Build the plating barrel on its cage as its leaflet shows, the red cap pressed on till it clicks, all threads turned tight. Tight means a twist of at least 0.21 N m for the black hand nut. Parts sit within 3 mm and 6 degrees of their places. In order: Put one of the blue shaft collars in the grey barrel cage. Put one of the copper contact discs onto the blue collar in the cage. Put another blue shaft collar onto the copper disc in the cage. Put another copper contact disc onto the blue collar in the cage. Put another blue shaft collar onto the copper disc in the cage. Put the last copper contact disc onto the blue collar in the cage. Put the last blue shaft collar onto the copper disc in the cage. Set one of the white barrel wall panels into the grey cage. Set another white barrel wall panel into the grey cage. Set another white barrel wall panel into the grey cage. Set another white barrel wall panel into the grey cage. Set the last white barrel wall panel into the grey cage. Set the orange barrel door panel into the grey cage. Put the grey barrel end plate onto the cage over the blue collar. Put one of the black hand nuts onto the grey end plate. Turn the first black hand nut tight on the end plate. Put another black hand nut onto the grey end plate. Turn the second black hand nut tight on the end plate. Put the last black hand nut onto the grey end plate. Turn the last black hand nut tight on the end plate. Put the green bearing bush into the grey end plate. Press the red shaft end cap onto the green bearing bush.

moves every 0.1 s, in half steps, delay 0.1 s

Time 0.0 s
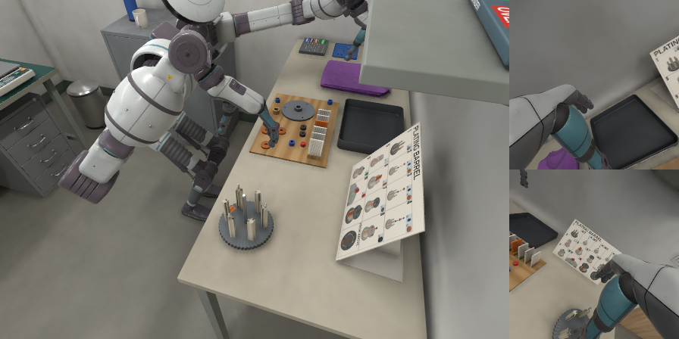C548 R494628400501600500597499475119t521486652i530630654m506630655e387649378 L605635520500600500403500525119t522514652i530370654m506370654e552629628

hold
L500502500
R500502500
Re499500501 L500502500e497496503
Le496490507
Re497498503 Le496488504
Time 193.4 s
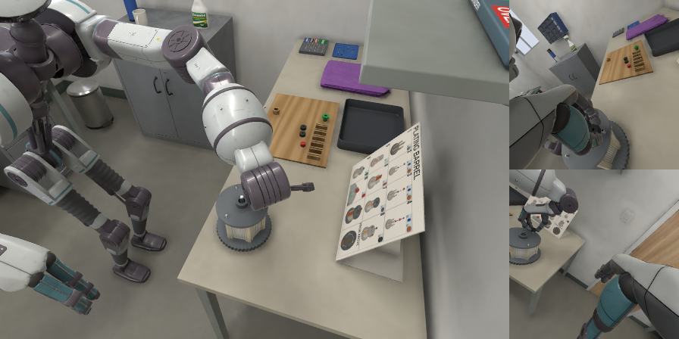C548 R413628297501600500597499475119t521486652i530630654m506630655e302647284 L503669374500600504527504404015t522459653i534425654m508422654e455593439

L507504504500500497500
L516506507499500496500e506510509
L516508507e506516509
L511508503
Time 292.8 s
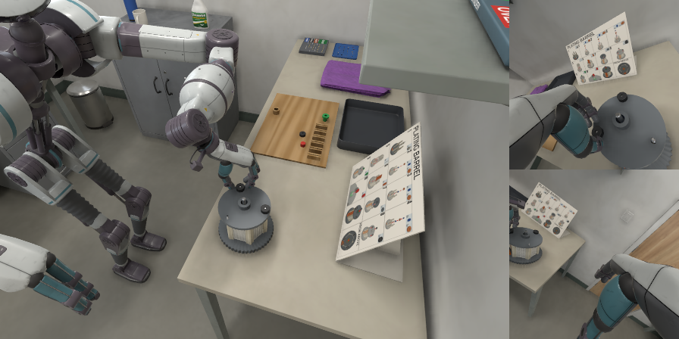C548 R413628297501600500597499475119t521486652i530630654m506630655e302647284 L487673393500600500405500470024t522464653i533419654m509420654e469616500

L500504500t500501500i500501500m500499500e500496497
Lt501489497i499502499m499504498e499504499
Lt502476492i498508497m499511496
L500502500500504500500t503465486i498515494m499517493
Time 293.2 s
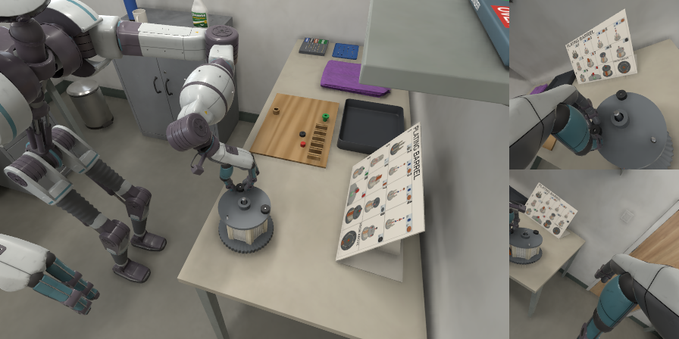C548 R413628297501600500597499475119t521486652i530630654m506630655e301647284 L487674393500600500405500470020t522462653i534422655m509421654e469615500

L500502500500516500500i498515494
L501500501500532500500t503467487i498516495m499517493
L501500501500550500500i497514495e498484552
L501500501499568501500
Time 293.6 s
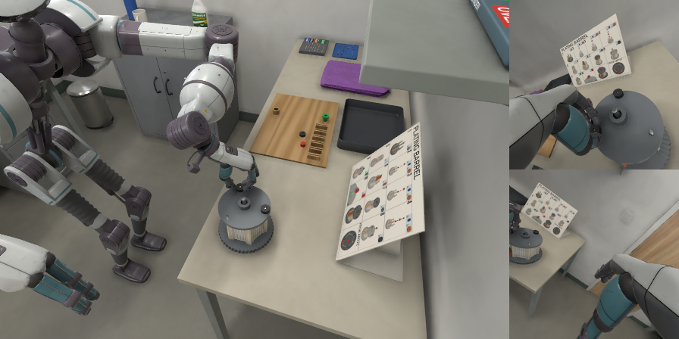C548 R413628297501600500597499475119t521486652i530630654m506630655e301647284 L487674393500600501401500486016t522460653i534424654m509422654e469613506

L501500501499586501500e490484592
L503500503499596501500
L503500503496596501500e483488588
L503500503496590501500e484480572
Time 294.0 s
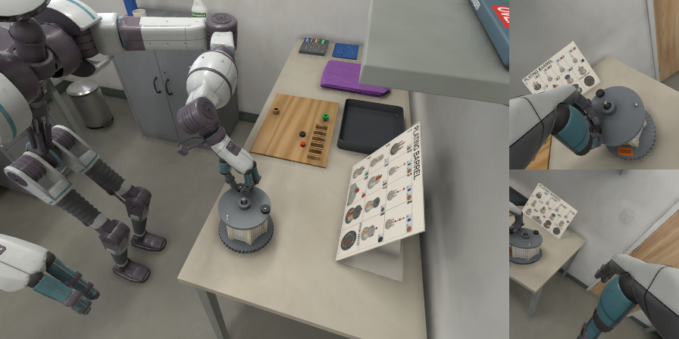C548 R413628297501600500597499475119t521486652i530630654m506630655e301647284 L487674394500600502412499548017t522460653i533424654m508423654e466610524

L504500501496580501500e488472551
L503500500497572503500
L503500500497570503500
L504500499497566503500
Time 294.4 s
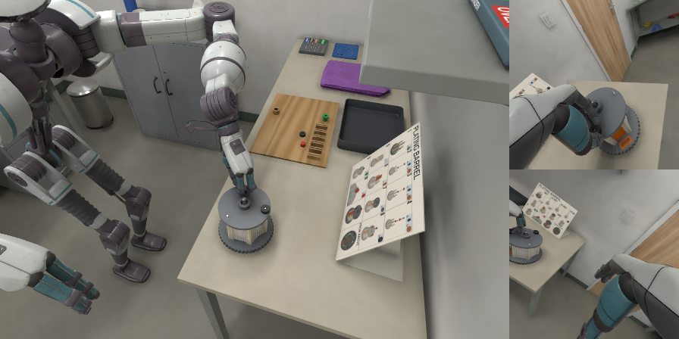C548 R413628297501600500597499475119t521486652i530630654m506630655e302647284 L487674394500600501454499589016t523460653i533424654m508423654e465605531

L504500499499562501500
L504500499499562501500
L503500497499566501500t501467486e503546480
L504500496499568501500e503580463
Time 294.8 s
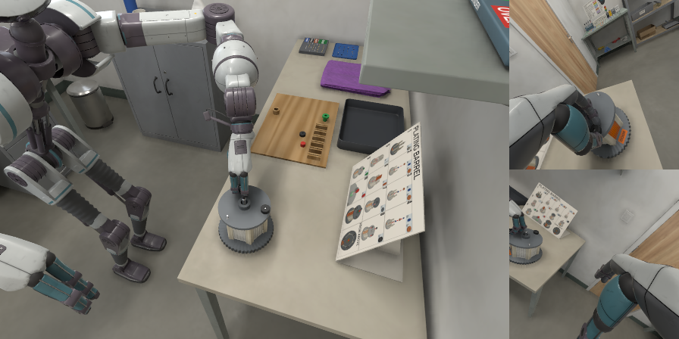C548 R413628297501600500597499475119t521486652i530630654m506630655e302647284 L487674394500600500500500600017t523460653i533424654m508423654e465611529

L504500496500568503500e502594451
L503502497500570503500
L501502496501566501500t500476492i498510497m500511495
L500500494501552501500t500493498i500503499m500504498
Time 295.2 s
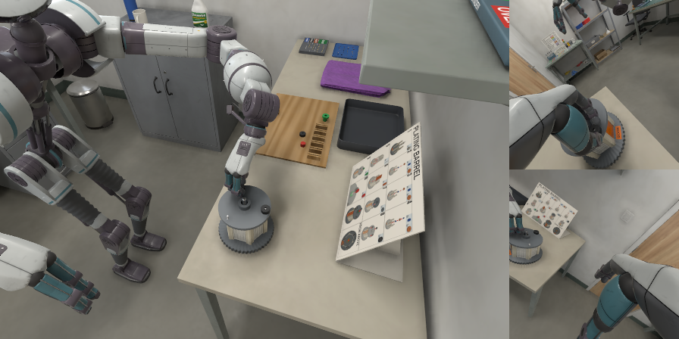C548 R413628297501600500597499475119t521486652i530630654m506630655e302646284 L488674394500600499549501587016t523460653i533423654m508423654e466624518

L499500496501532501500t500501500i500500499m500499500
L500496497501504501500i500499500
L499490499501476499500t499500500m500499500
L500480500501450499500i500499500m500499500e494480548
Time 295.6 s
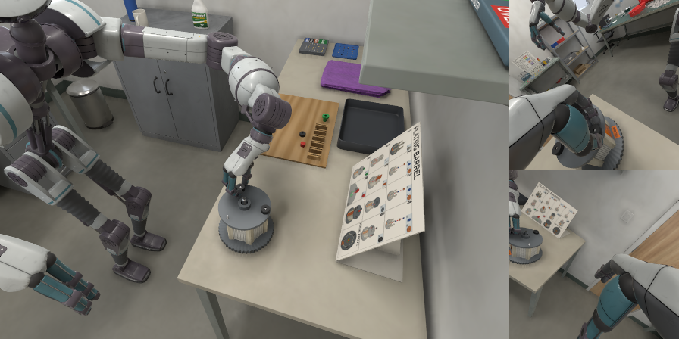C548 R413628297501600500597499475119t521486652i530630654m506630655e302647284 L488674394499600500561500579021t524463653i534421654m508422654e466625516

L499474501500432500500t499502499i500497500m500496500e494462559
L499476501499428501500t499505499i500494500m500494500e493452561
L499484501497428500500t499505500i500495501e493454552
L499490501499430499500
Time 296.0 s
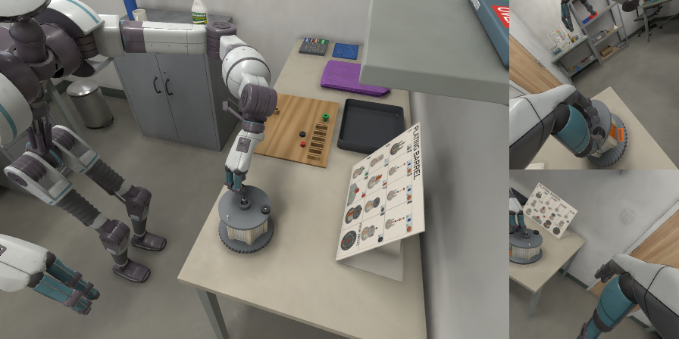C548 R413628297501600500597499475119t521486652i530630654m506630655e301647284 L488669394499600501517499599028t522466652i534417654m508417654e465615528

L497496500499432499500e496456530
L499496499499434499500
L499498499499434499500m501500500e500472506
L497500500499432499500
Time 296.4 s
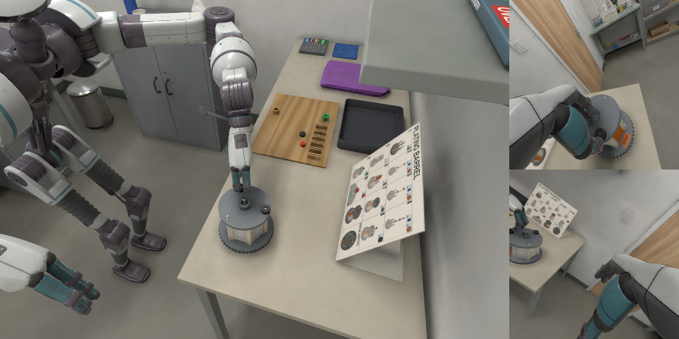C548 R413628297501600500597499475119t521486652i530630654m506630655e302647284 L488668394499600501467499594032t522468653i534416655m508416654e464608531

L497500500500428500500
L499500499501424499500e510500468
L500500497501416499500
L500500497503408497500e517502427
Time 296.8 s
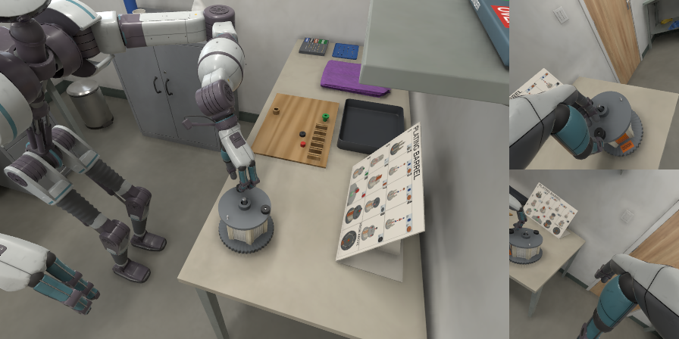C548 R413628297501600500597499475119t521486652i530630654m506630655e302647284 L487668394499600500422499563032t522468653i534416655m509416654e466608525

L499500499503408497500
L500502497503416497500e513506411
L499508499504432499500
L500512500504452499500i500501500
